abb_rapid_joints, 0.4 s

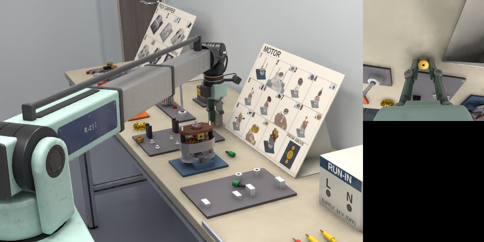R joints -44 85 273 273 0 -85 -148, 767 702 12, 0 0 -100, 22 -98 0, 24. Torso joints 640. Base. Camera -27 -997 729, 34 87 -36, 92 -39 -6
MoveAbsJ [-44.4,85.3,272.9,272.9,0.0,-85.2,-148.4], vmax, fine, tool0;
g_MoveTo 23.5;
Set_torso [639.6];
Set_base [0.0,0.0,0.0];

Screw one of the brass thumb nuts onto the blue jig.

MoveAbsJ [-44.4,86.1,272.2,272.2,0.0,-86.0,-148.4], vmax, fine, tool0;
g_MoveTo 0.8;
Set_base [0.0,0.2,0.0];
